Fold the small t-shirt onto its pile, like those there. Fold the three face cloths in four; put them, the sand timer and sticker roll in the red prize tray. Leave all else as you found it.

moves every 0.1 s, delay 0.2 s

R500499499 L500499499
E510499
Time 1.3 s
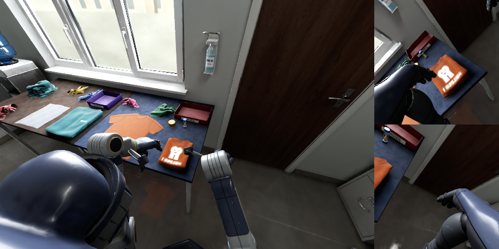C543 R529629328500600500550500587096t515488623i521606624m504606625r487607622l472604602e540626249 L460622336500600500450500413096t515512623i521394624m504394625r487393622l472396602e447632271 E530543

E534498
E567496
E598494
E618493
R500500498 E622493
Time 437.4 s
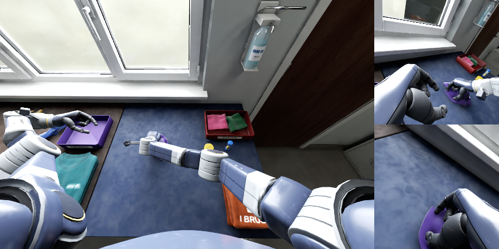C554 R445681352488599503500497600024t515519624i515574625m507543574r490540566l479539559e521608293 L386628344578555469463500407019t515477624i515429626m506457574r490460566l479461560e393585291 E500554

R501501499500500500500t501501500
Rt501506500i501496500m500500499
Rt502514498i502488498m500500497r500500498l500500498
R502502498500500500500t502527493i503475493r500500497
Rt504539484i505463484m500500497l500500497
Rt504535483i505468484m500500497r500500497
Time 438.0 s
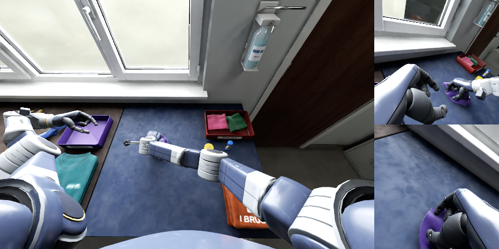C554 R445682352488599503500497600014t516527623i516567624m507543572r490540565l479539558e521608293 L386628344578555469463500407019t515477624i515429626m506457574r490460566l479461560e393585291 E500554

Rt503528486i504474487m500500497r500500497l501501498
Rt503528486m500500497l501501498
Rt503530484i504473485m500500497r500500497l501501498
Rt504532483i505471483m500500497l500500498
Rt504532482i506469482m500500497r500501497l500500498
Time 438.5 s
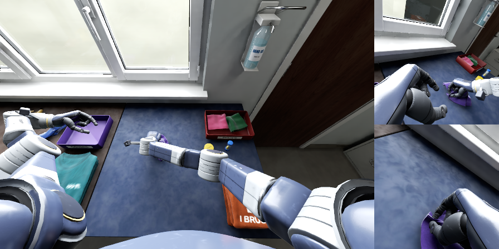C554 R445682352488599503500497600000t517539621i518555622m507544568r490540561l479540555e521608293 L386628344578555469463500407019t515477624i515429626m506457574r490460566l479461560e393585291 E500554

Rt504532482i506469482m500500497l500500498
Rt504533482i506468482m500501498
Rt505534481i507468481m500501498r500501499l500501499
Rt505535481l500501499
Rt505536480i507467480r499501499
Rr499501499
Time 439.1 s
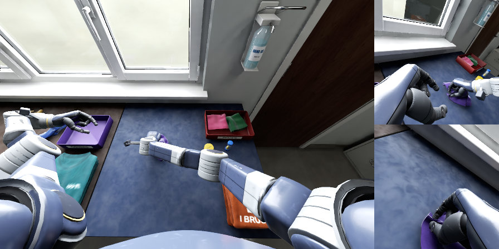C554 R445682352488599503500497600000t516539622i517555623m507545563r490541557l479541552e521608293 L386628344578555469463500407019t515477624i515429626m506457574r490460566l479461560e393585291 E500554

Ri507466479
Rt505536479r500502499
hold
hold
hold
hold
hold
hold
hold
R502500499
R502499499
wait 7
R501497499
R501496498
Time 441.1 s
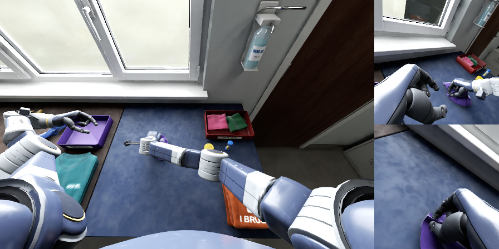C554 R446682352488599503500497600000t516539622i517555623m507545563r490543556l478542551e522608293 L386628344578555469463500407019t515477624i515429626m506457574r490460566l479461560e393585291 E500554

R501497499
Rt505537479
hold
hold
Ri507465478
hold
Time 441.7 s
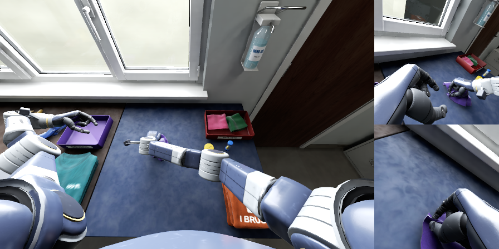C554 R445681352488599503500497600000t516540623i517556624m507545563r490543556l478542551e522608293 L386628344578555469463500407019t515477624i515429626m506457574r490460566l479461560e393585291 E500554

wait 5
R502499498
hold
R502499499
hold
hold
R502494499 L504499497
R502488499 L506499497
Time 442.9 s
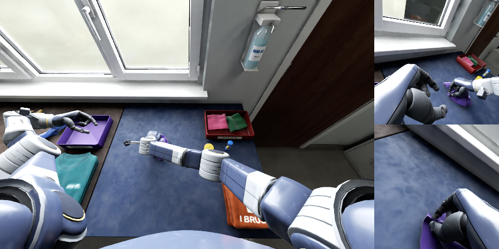C554 R446681352488599503500497600000t516540623i517556624m507545563r490543556l478542551e522608293 L386628344578555469463500407019t515477624i515429626m506457574r490460566l479461560e393585291 E500554

R502483498 L509500497500500499500
R502478498e506498506 L510501496500499499500
R504473498e508498508 L511501496499499498500
R504468498 L513502495499499498500
R505466498 L513502495499499498500e509517493
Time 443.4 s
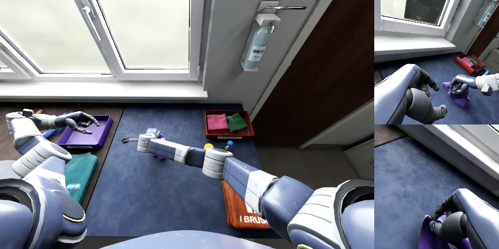C554 R446672351488599503500497600000t516540623i517556624m507545563r490543556l478542551e526609294 L389629343579554469464500407019t515477624i515429626m506457574r490460566l479461560e396592290 E500554

R506466498 L513502495500499498500e506516490
R507466497500500501500 L513502495500499498500e506514490
R508467496501500502500 L513502495500499498500e507513491
R510468496 L513502496499499499500e507512492
R512468496500500501500 L513502496499499499500e507512493
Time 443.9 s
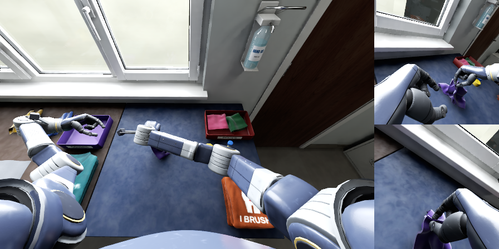C554 R449654350487599503500497600000t516540623i517556624m507545563r490543556l478542551e531609297 L395630342581551470465500406019t515477624i515429626m506457574r490460566l479461560e401602285 E500554

R513468496500500502500 L512502495500499499500e508511493
R514469495500500502500 L512501495500499499500e508510493
R515469496501500502500 L512501495500499499500
R516469497501499502500 L513502495
R517469497500500502500 L513502495500499499500
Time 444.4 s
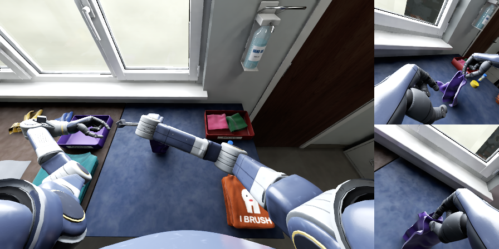C554 R455637349483598504500496600000t516540623i517556624m507545563r490543556l478542551e537609299 L401632340582549471467500406019t515477624i515429626m506457574r490460566l479461560e406609281 E500554

R517470498500500502500 L513502496
R517470499 L512502496
R519471499501500501500 L512501495500499499500e506507492
R520472499501500501500 L512501495e505507490
R521473499501500501500 L512502494e505507491
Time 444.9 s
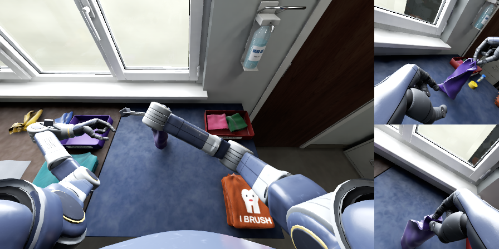C554 R464620348480598505500495600000t516540623i517556624m507545563r490543556l478542551e542609301 L408633338583548472468500405019t515477624i515429626m506457574r490460566l479461560e411615278 E500554

R523473500501500501500 L512502494499500499500e505507491
R524474500500500502500 L513502495499499499500e506507491
R524475500500500502500 L513502495e506506491
R524476500 L512501495500499499500e506506492
R522479501501500500500 L510501495
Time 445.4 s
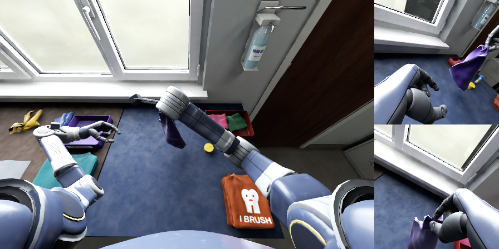C554 R476606348477597507500493600000t516540623i517556624m507545563r490543556l478542551e547607303 L414635336584546473470500405019t515477624i515429626m506457574r490460566l479461560e415619272 E500554

R518484501501499501500e510495505 L509501496
R514488500 L507500497
R511491500 L505500497
R506495499
hold
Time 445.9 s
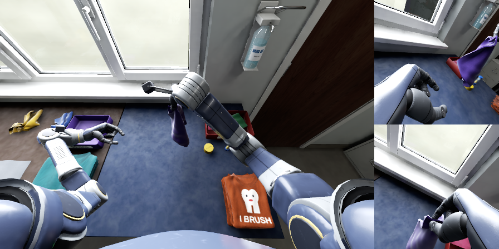C554 R485597349475597508499492600000t516540623i517556624m507545563r490543556l478542551e552605305 L418635334585546474470500404019t515477624i515429626m506457574r490460566l479461560e418622269 E500554

hold
hold
hold
hold
L502499499
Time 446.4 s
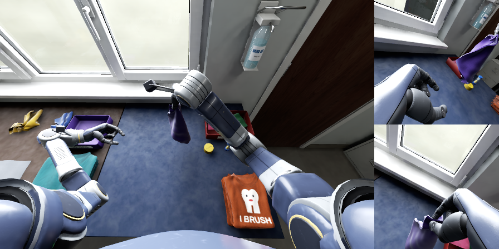C554 R486596349476597507499492600000t516540623i517556624m507545563r490543556l478542551e552605306 L418635334585546474470500405019t515477624i515429626m506457574r490460566l479461560e419622268 E500554

L503499500
hold
L502499499
hold
hold
